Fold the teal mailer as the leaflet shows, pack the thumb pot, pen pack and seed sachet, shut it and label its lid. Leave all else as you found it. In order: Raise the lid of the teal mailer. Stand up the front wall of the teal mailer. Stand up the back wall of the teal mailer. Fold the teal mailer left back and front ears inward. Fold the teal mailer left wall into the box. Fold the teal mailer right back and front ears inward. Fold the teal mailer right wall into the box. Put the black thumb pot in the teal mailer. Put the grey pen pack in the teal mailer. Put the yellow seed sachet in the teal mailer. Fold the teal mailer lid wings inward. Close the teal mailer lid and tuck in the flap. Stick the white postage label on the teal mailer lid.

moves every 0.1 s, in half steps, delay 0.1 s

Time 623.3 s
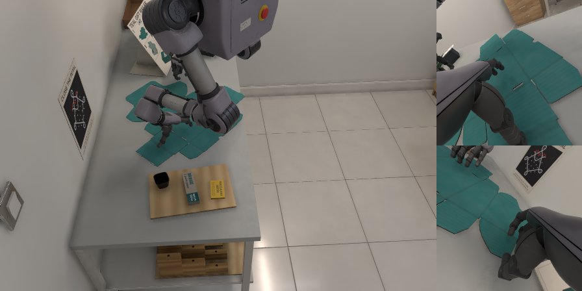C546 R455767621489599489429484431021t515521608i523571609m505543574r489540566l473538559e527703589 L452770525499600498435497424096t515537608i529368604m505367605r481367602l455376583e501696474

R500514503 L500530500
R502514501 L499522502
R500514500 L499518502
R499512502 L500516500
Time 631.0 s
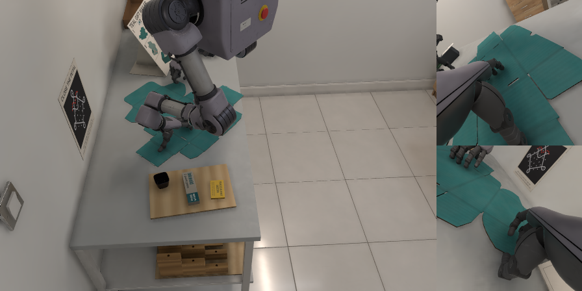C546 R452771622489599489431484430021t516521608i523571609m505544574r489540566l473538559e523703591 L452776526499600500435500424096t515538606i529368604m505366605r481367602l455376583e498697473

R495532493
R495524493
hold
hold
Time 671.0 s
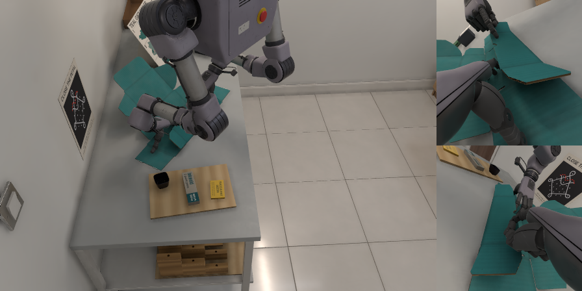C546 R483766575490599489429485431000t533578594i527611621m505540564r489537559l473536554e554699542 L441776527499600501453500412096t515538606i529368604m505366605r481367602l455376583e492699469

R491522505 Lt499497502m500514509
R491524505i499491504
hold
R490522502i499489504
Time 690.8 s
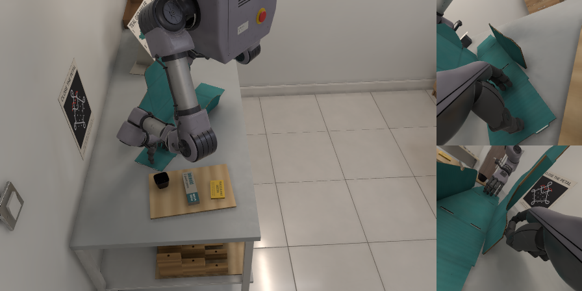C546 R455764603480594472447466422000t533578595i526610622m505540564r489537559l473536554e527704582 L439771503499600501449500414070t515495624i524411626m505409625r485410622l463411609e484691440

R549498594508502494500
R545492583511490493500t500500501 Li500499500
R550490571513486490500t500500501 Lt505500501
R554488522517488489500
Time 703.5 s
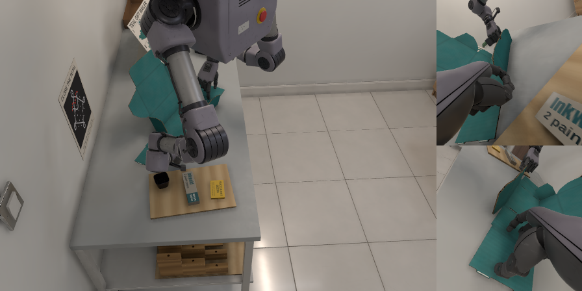C546 R490771601501600501455501411045t516507624i524590625m505543573r489540564l473538558e549704567 L456773494503598520483521404000t532422595i526390622m505460564r489463559l473464554e491673422

L444484545
L457480560
L481468578i500499499
L506460583500502500500
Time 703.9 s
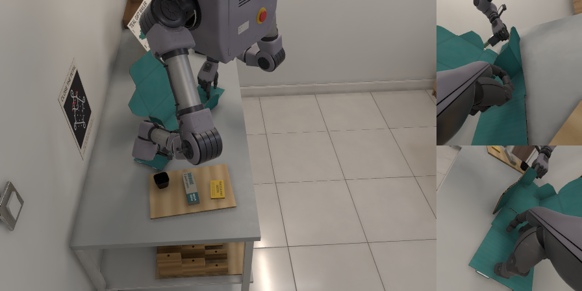C546 R489771601501600501455501411045t516507624i524590625m505543573r489540564l473538558e549704568 L446769505504598520480521404000t532422595i526392622m505460564r489463559l473464554e487681428

L539470578500510500500
L562484563500518500500
L566494537501524498500i500497499
L551500511501526498500
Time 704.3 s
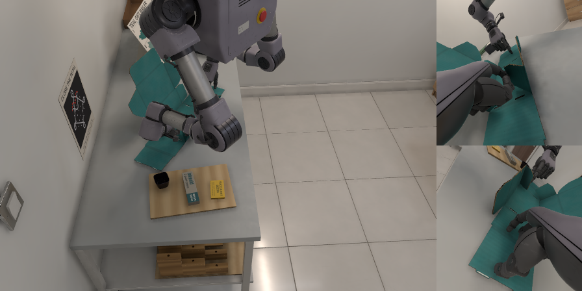C546 R490771601501600501455501411045t516507624i524590625m505543573r489540564l473538558e549704567 L455763521506598520471521407000t532422595i526391621m505460564r489463559l473464554e501687446

L527504496498516499500i500498499
L510502498i500498499
hold
Li500499500
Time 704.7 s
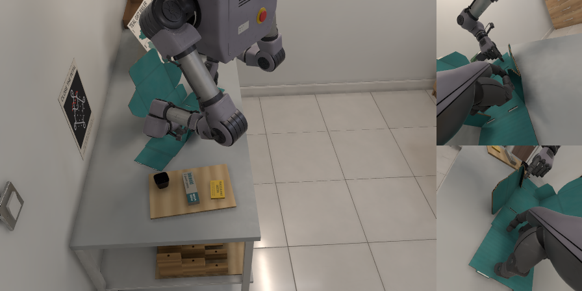C546 R490771601501600501455501411045t516507624i524590625m505543573r489540564l473538558e549704568 L460764521508598519462521410000t532422595i527389620m505460564r489463559l473464554e505688452

hold
L497500497500498500500
L474500494500484500500
L452500486500470500500i500501501
L442498470500474500500
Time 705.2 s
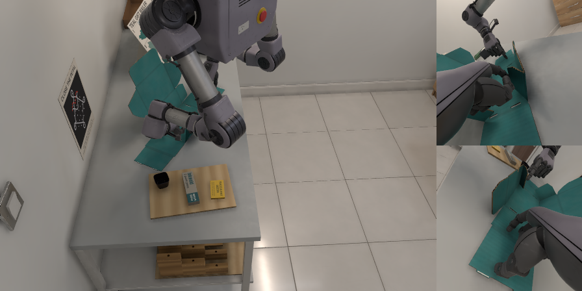C546 R490771601501600501455501411045t516507624i524590625m505543573r489540564l473538558e549704567 L456764520507598520470521407000t532422595i527388621m505460564r489463559l473464554e504688450

L444498455500484500500
L456500437
L474500431
L487500450i500500499
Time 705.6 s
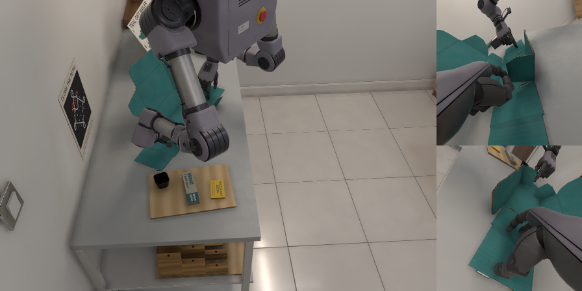C546 R490771601501600501455501411045t516507624i524590625m505543573r489540564l473538558e549704568 L445763510505598520480521404000t532422595i527388621m505460564r489463559l473464554e492684434

hold
L501502498i500501500
hold
hold
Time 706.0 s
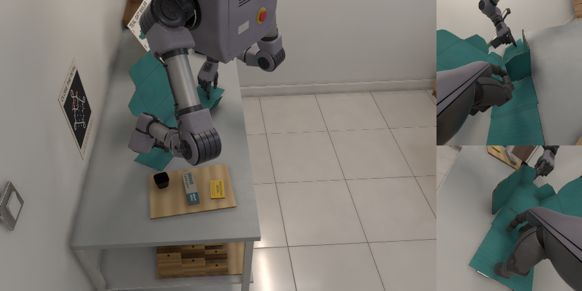C546 R490771601501600501455501411045t516507624i524590625m505543573r489540564l473538558e549704568 L445763506505598520480521404000t532422595i527389621m505460564r489463559l473464554e486680427

L517498511499504502500
L531498526500510500500
L531504544500514500500
L526512553500516500500
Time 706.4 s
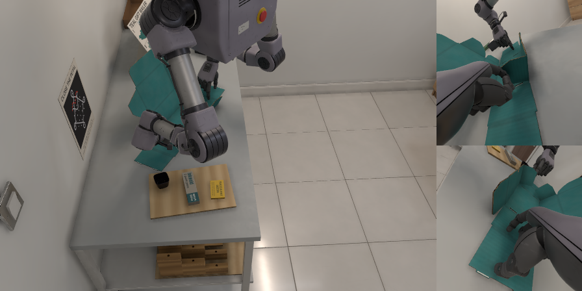C546 R489771601501600501455501411045t516507624i524590625m505543573r489540564l473538558e549704568 L449763510505598520475521405000t532422595i526391621m505460564r489463559l473464554e491682431

L533518551500516500500i500499500
L540520539500516500500
L545520525498512499500
L540518508498508499500
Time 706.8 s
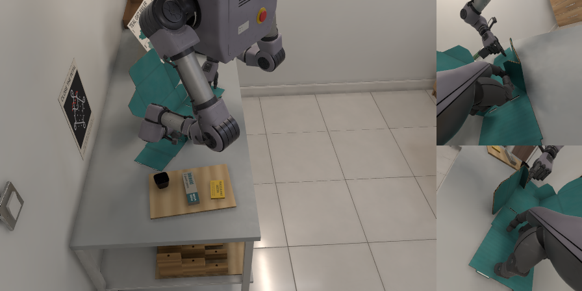C546 R490771601501600501455501410045t516507624i524590625m505543573r489540564l473538558e549704567 L456767520507598520464521409000t532422595i526390622m505460564r489463559l473464554e500689448

L524512499
hold
hold
Li500499499
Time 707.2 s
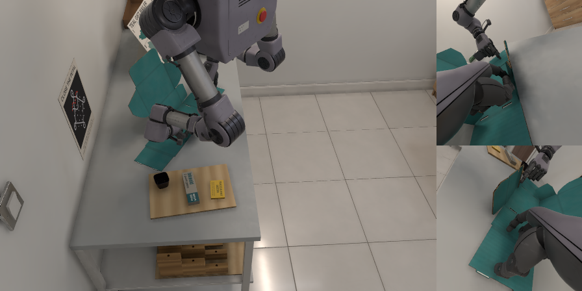C546 R490771601501600501455501410045t516507624i524590625m505543573r489540564l473538558e549704568 L460769521508598519462521410000t532422595i526390621m505460564r489463559l473464554e504689453

L501500498
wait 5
Li500500501
L503500497
hold
Li500499499
Li500498499
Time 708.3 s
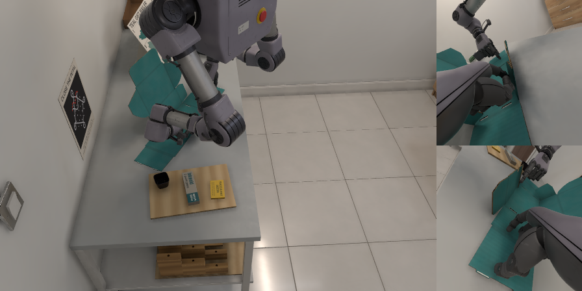C546 R490771601501600501455501410045t516507624i524590625m505543573r489540564l473538558e549704568 L461769521508598519462521410000t532422595i526390622m505460564r489463559l473464554e504689453

L497498497
L475482489500492500500i500500499
L454466477500484500500
L451464456500482500500i500501500
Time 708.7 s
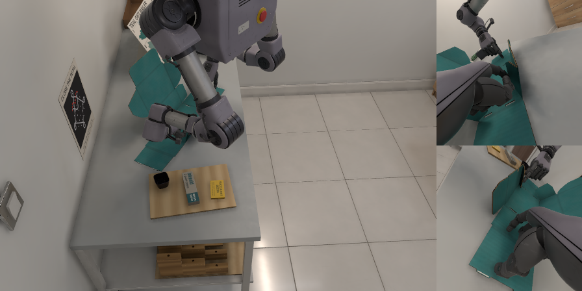C546 R490771602501600501455501411045t516508624i525591625m505543573r489540564l473538558e549704567 L457766519508598519466521408000t532422595i527389621m505460564r489463559l473464554e503689451

L462470442502482501500
L479478432502484501500
L493486431500486500500
L498496456
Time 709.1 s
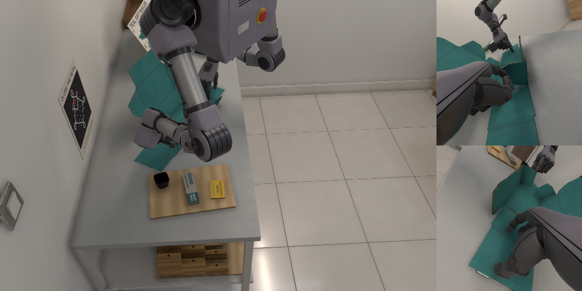C546 R489771601501600501455501411045t516507624i524590625m505543573r489540564l473538558e549704568 L450760507505598520478521405000t532422595i527389621m505460564r489463559l473464554e494680430

L500500484
L501500498
hold
hold
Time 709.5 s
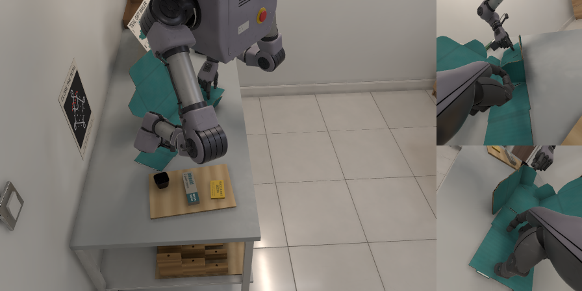C546 R490771601501600501455501411045t516507624i524590625m505543573r489540564l473538558e549704567 L450760503505598520480521404000t532422595i527389621m505460564r489463559l473464554e491675424

L526516469506490500500
L555530447511482499500
L579530456513480497500
L585520493513482497500
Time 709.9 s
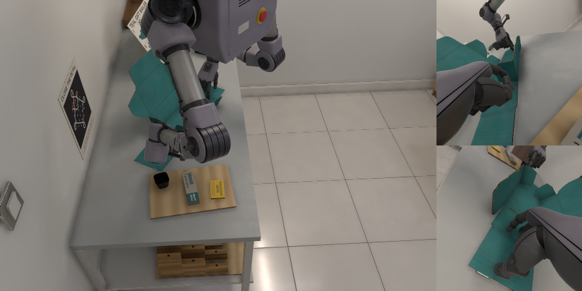C546 R489771601501600501455501410045t516506624i524590625m505543573r489540564l473538558e549704568 L458764497503597526488526404000t532422595i527389621m505460564r489463559l473464554e492670420

L570510535508488499500
L537498565
L501490558
L476488532
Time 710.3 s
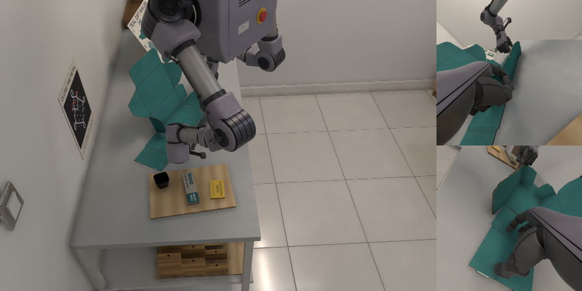C546 R490771602501600501455501411045t516508624i525591625m505543573r489540564l473538558e549704568 L470765506501595531496531405000t532422595i527389621m505460564r489463559l473464554e509670430

L463486519
L466486519
L477492512
hold
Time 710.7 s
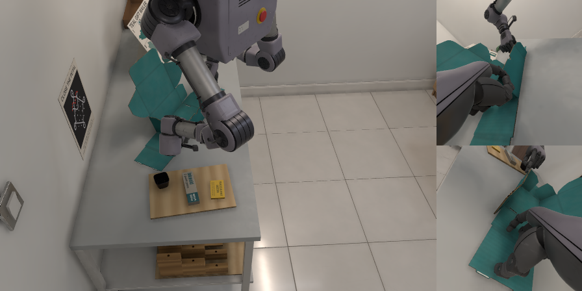C546 R489771601501600501455501411045t516507624i524590625m505543573r489540564l473538558e549704568 L463762511501595531495531405000t532422595i526390621m505460564r489463559l473464554e508674433

Li500499500
L501500493
L509502471
L515504448
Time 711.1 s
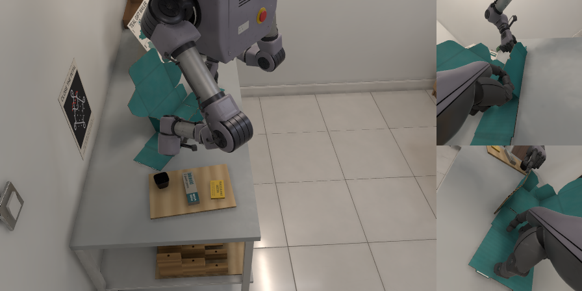C546 R489771602501600501455501411045t516507624i524590625m505543573r489540564l473538558e549704568 L463762510501595531495531405000t532422595i526390621m505460564r489463559l473464554e507674433

L499504436
L479502438
L479500459
hold
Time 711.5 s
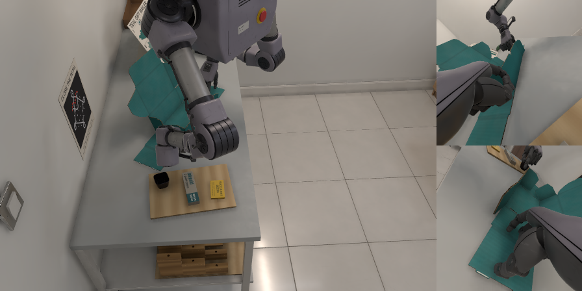C546 R489771601501600501455501411045t516506624i524590625m505543573r489540564l473538558e549704568 L461763497501595531495531405000t532422595i526390621m505460564r489463559l473464554e498667420

hold
L501500498
L493500496500502500500
L458506491497510500500
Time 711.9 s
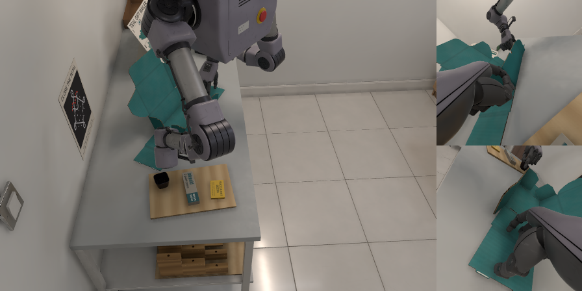C546 R489771601501600501455501411045t516507624i524590625m505543573r489540564l473538558e549704568 L461763497502595531495531405000t532422595i526390621m505460564r489463559l473464554e495666418

L419514487494520500500
L400514489496524502500
L400512497497524500500
L403510515501520498500
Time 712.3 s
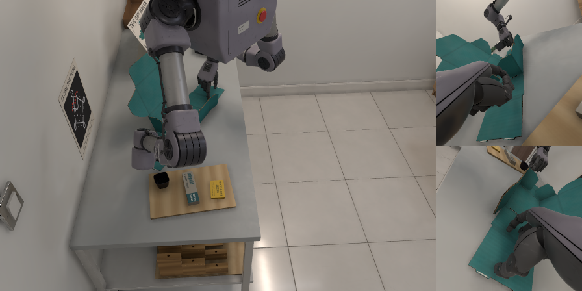C546 R489771601501600501455501411045t516507624i524590625m505543573r489540564l473538558e549704568 L444765495505596528481529406000t532422595i526390621m505460564r489463559l473464554e478670415

L406510534504514498500
L407508542504512498500
L413506544505512497500
L422504552507510498500
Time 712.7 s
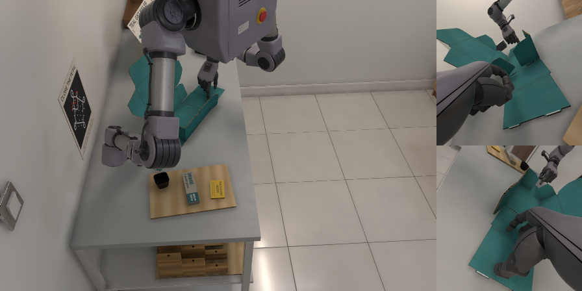C546 R489771601500600501455501411045t516507624i524590625m505543573r489540564l473538558e549704568 L423767502510595530471532410000t532422595i526390621m505460564r489463559l473464554e460681422

L437500562506508500500
L466494578506504500500
L493490589504502498500
L525492592
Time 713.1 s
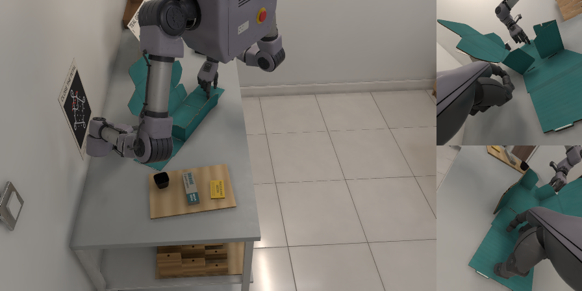C546 R489771601501600501455501411045t516506624i524590625m505543573r489540564l473538558e549704568 L412767518513593534467537413000t532422595i526390621m505460564r489463559l473464554e452691437

L544496579
L547494540500498500500
L541488504
L538488483
